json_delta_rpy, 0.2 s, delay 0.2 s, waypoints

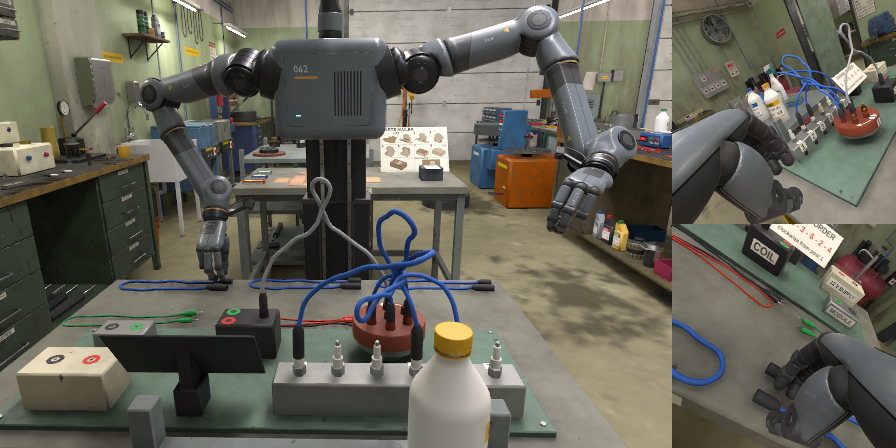R 226 -279 31, -2 8 -100, 100 -4 -2, 23, tips 16 27 123, 25 67 125, 6 67 124, -13 40 67. L 418 470 223, 17 -38 -91, -83 44 -34, 24, tips 17 -26 123, 25 -67 125, 6 -67 125, -13 -40 67. Base. Camera 1281 107 473, -96 -8 -28, -8 100 -1

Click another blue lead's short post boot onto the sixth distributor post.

{"right": {"position": {"x": 0.0, "y": 0.0, "z": -12.1}, "rotation": {"roll": -0.1, "pitch": 0.0, "yaw": -0.1}, "grip": 0.25, "thumb": {"thumb_x": 0.1, "thumb_y": 0.2, "thumb_z": 0.8}, "index": {"index_x": 0.4, "index_y": 0.0, "index_z": 0.0}, "middle": {"middle_x": 0.0, "middle_y": 0.1, "middle_z": 0.0}, "ring": {"ring_x": 0.0, "ring_y": -0.2, "ring_z": -0.1}}, "left": {"position": {"x": 0.1, "y": 0.0, "z": -0.2}, "thumb": {"thumb_x": 0.1, "thumb_y": 0.1, "thumb_z": 0.0}, "index": {"index_x": -0.1, "index_y": 0.6, "index_z": -0.2}, "middle": {"middle_x": 0.0, "middle_y": 0.2, "middle_z": -0.4}, "ring": {"ring_x": -0.3, "ring_y": 0.2, "ring_z": -0.1}}}
